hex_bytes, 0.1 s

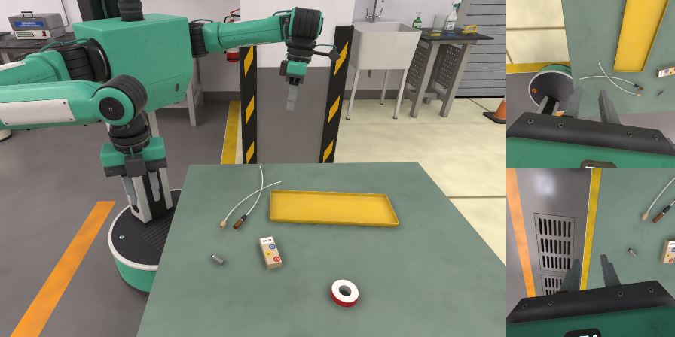R -228 399 512, 0 100 0, 95 0 30, 34. L 104 330 838, -12 99 -7, -19 -9 -98, 30. Camera 1366, -1 55 84, 100 1 0

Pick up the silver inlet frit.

7DE874862806800A3AB1F7B184A8127CB78761EBB0
